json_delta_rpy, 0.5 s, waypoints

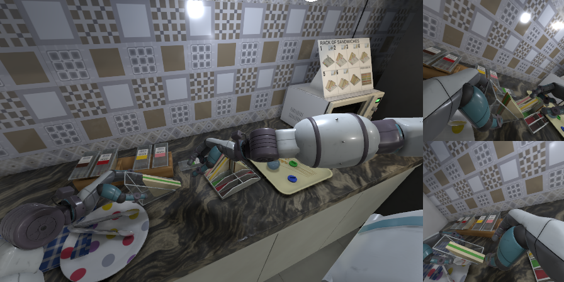R 576 -248 179, 19 76 -62, 97 -26 -2, 22, tips 21 29 153, 23 87 155, 9 55 92. L 621 -68 143, -20 -84 -51, -97 22 2, 52, tips 22 -22 153, 30 -93 155, 6 -94 154. Base. Head -34 35. Camera 175 -50 595, 68 -46 -57, -56 -83 0

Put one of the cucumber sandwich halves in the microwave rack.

{"right": {"position": {"x": 3.4, "y": 66.8, "z": -7.0}, "rotation": {"roll": 2.3, "pitch": -0.1, "yaw": -2.2}, "thumb": {"thumb_x": 0.3, "thumb_y": 0.3, "thumb_z": 0.3}, "index": {"index_x": 0.0, "index_y": -0.2, "index_z": 0.0}, "middle": {"middle_x": 0.0, "middle_y": 0.1, "middle_z": 0.2}}, "left": {"position": {"x": 0.0, "y": 0.5, "z": 0.2}, "rotation": {"roll": -0.1, "pitch": 0.0, "yaw": 0.0}, "grip": 0.31, "thumb": {"thumb_x": 4.2, "thumb_y": -38.9, "thumb_z": -10.9}, "index": {"index_x": -0.6, "index_y": 25.9, "index_z": -6.2}, "middle": {"middle_x": 0.4, "middle_y": 13.1, "middle_z": -3.1}}, "base": {"forward": -0.1, "left": 0.0, "turn_left": 0.0}}
